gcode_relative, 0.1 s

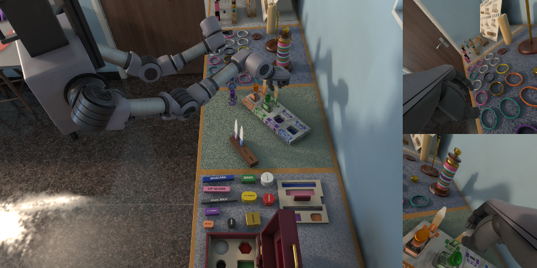R 738 -123 131, 7 3 -100, 99 11 8, 18, tips 15 30 124, 22 63 126, 5 63 125, -11 40 66, -27 38 59. L 660 250 151, 4 8 -100, -45 -89 -9, 39, tips 15 -20 124, 23 -74 126, 5 -73 125, -13 -73 122, -34 -74 110. Base. Camera 73 -935 1083, 22 60 -77, 88 -46 -11

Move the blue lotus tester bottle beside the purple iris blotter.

T1 G91 G1 X-6.0 Y-1.3 Z22.5 A4.2 B1.1 C0.8 S21.1
T1 M100 (thumb) -0.1 -1.7 0.0
T1 M100 (index) 0.3 2.7 0.0
T1 M100 (middle) 0.0 2.8 0.0
T2 G91 G1 X0.0 Y-0.1 Z-1.9 A0.0 B0.0 C0.0 S38.5
